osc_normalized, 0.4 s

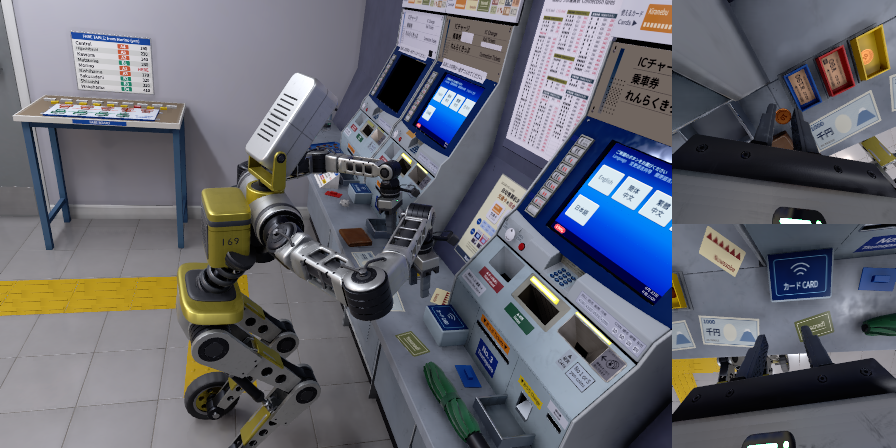R 374 -320 133, 21 0 -98, 0 -100 0, 47. L 514 83 79, 14 -16 -98, -75 -67 0, 23. Base. Camera -252 -1137 778, 37 82 -44, 93 -36 11

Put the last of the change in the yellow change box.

[0.000, 0.000, 0.000, 0.000, 0.000, 0.000, 0.14, -0.037, -0.347, 0.016, 0.000, -0.007, -0.451, 0.61, 0.000, 0.000, 0.000]
